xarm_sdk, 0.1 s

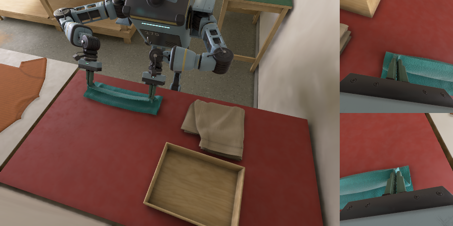R 567 -264 92, 65 0 -76, 1 -100 0, 4. L 563 97 92, 64 0 -77, 0 -100 0, 4. Base. Camera 1073 349 833, -50 -15 -85, -28 96 0
right.set_servo_cartesian([567.2, -264.5, 91.9, 179.7, -40.3, 0.8])
right.set_gripper_position(32)
left.set_servo_cartesian([563.0, 96.9, 91.7, -179.7, -40.0, -0.3])
left.set_gripper_position(31)
base.move(0.0, 0.0, 0.0)

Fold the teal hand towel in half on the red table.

right.set_servo_cartesian([553.5, -264.9, 72.1, 179.5, -46.4, 1.0])
right.set_gripper_position(0)
left.set_servo_cartesian([548.6, 97.2, 71.8, -179.8, -46.1, -0.2])
left.set_gripper_position(0)
